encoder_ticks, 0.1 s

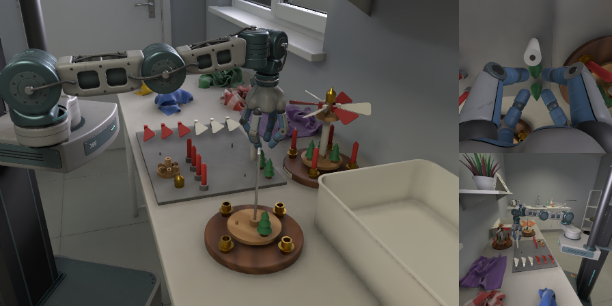R joints 61 -89 79 11 -36 90 82, 594 144 100, 0 0 -100, 95 -31 0, 34, tips 0 -26 157, 27 0 158, 0 27 158, -27 0 158. Torso joints 582. Base. Camera 683 -854 563, -16 88 -45, 98 19 3
2747,1033,2951,2173,1640,3067,2980,34,0,-26,157,27,0,158,0,27,158,-27,0,158,582,0,0,2048

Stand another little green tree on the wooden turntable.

2747,1033,2950,2175,1640,3066,2980,34,0,-26,157,27,0,158,0,27,158,-27,0,157,582,0,0,2048
